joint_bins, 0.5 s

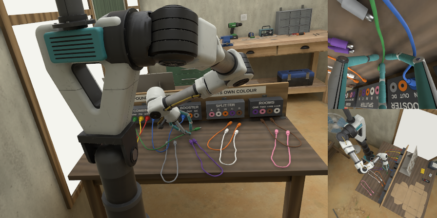R joints 65 24 -113 104 30 -91 76, 554 -104 15, 46 -35 -82, 85 43 29, 18, tips 0 -16 198, 13 7 198, -13 7 199. Torso joints 482. Base. Camera -497 -338 616, 87 29 -40, 27 -96 -11

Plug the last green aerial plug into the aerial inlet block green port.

142 148 129 143 141 158 85 35 128 133 127 121 125 127 136 123 125 129 128 128 128
